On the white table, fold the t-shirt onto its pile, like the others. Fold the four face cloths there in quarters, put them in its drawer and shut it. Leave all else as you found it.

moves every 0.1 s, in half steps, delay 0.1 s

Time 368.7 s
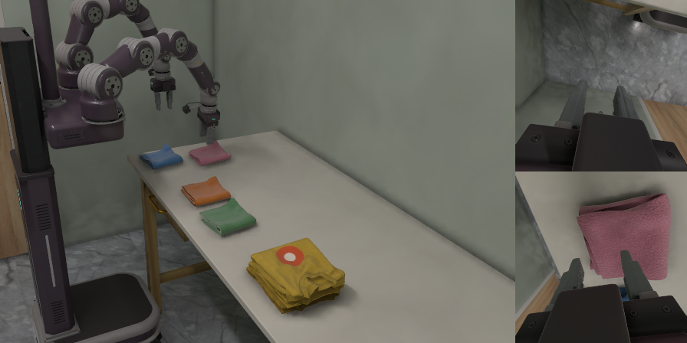C524 R457696758492599514549516414055e432589712 L408680807500600500413500450039e379566775

R526508448
R527510451498500499500
R524514452
R523514454
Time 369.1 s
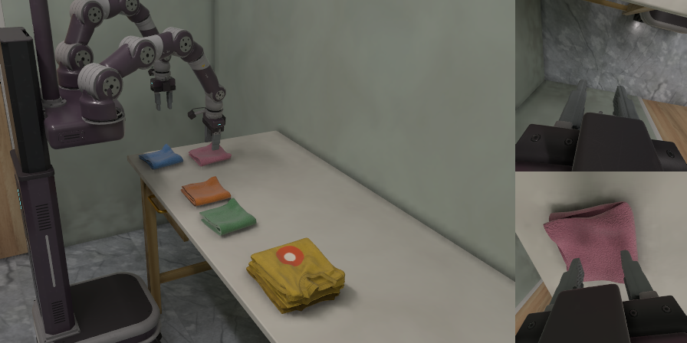C524 R463699746492599513549516414055e438588706 L408680807500600500413500450039e379566775

R521512459
R517510466
R509506480
hold
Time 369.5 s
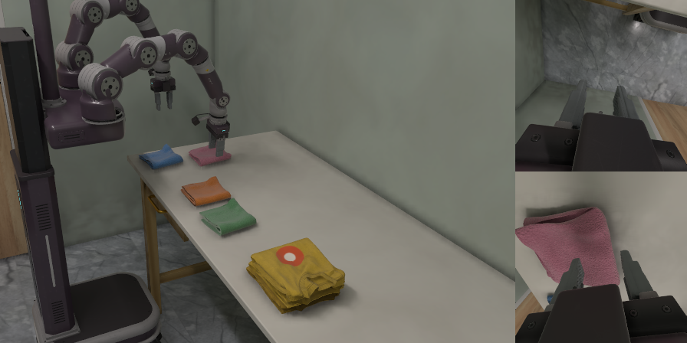C524 R467701740492599513549516414055e441589703 L408680806500600500413500450039e379566775

R499498497
hold
R498500499
R497508501
R497516501
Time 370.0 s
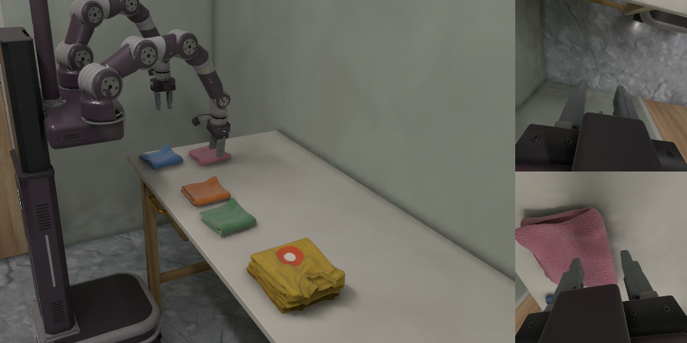C524 R467701740492599513549515414055e441589703 L407680807500600500413500450039e379566775

R496520503
R496520503
R495520502
R495518502
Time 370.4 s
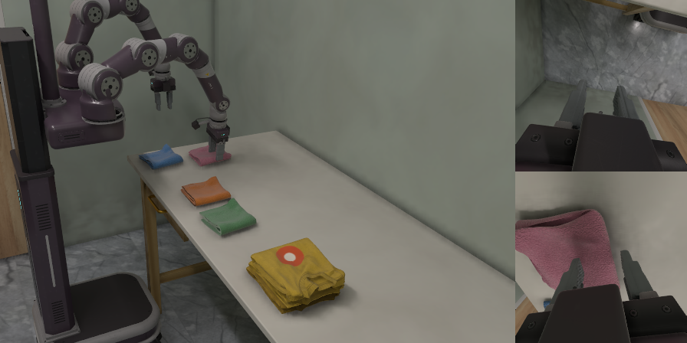C524 R467705741492599513549515414055e442593704 L408680807500600500413500450039e379566775

R497514501
R498510499
R501508498
R501508498
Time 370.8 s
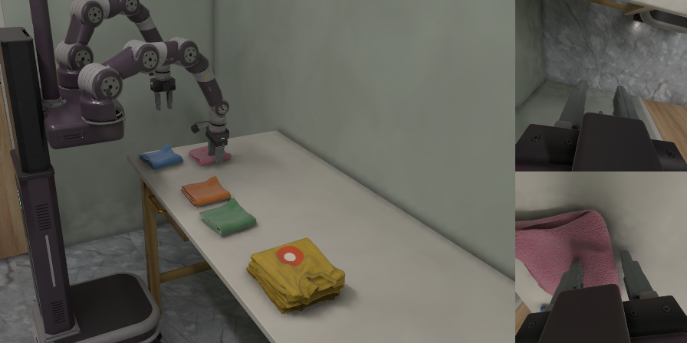C524 R466709741492599513549515414055e442596704 L408680807500600500413500450039e379566775

R499508497
R499508497
hold
hold
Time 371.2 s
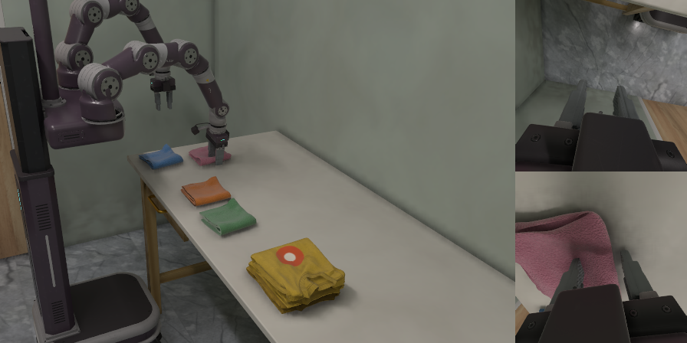C524 R466710741492599514549516414055e442597704 L407680806500600500413500450039e380567775

R499504497
hold
R498504499498500499494
R497504501500500500500
R495504504504500502491
